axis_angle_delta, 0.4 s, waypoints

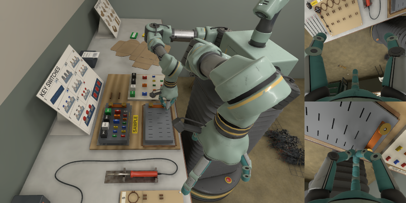R 384 -12 83, 0 -1 -100, -27 -96 1, 0, tips 0 -9 145, 5 6 144, -5 6 144. L 430 439 353, 0 0 -100, 0 -100 0, 142, tips 0 82 147, 71 -41 147, -71 -41 147. Base. Camera 617 605 754, -17 -69 -70, -98 21 4

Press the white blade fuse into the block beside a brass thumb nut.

right position: 0.1 0.8 -1.1; rotation: 0.11 0.04 0.99 4.5; gripper: 5.1; thumb: 0.0 3.5 -3.0; index: -3.7 -2.4 -4.5; middle: 3.7 -2.5 -4.6
left position: 0.0 0.0 0.0
base: 0.0 0.0 0.0
